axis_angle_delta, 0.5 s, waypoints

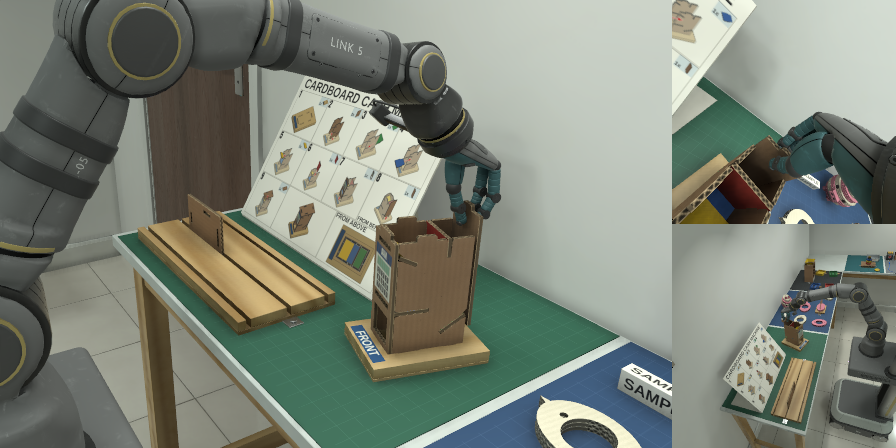R 615 7 167, 3 2 -100, 99 -15 3, 2, tips 12 30 105, 18 46 105, 3 45 106. Base. Camera 34 -547 473, 52 76 -38, 83 -56 3

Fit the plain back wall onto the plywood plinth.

position: 0.2 0.0 -0.8; rotation: -0.15 0.56 -0.81 1.3; gripper: 0.0; thumb: 0.1 0.5 -0.1; index: 0.0 -0.2 -0.1; middle: 0.0 -0.2 -0.1
base: 0.0 0.0 0.0
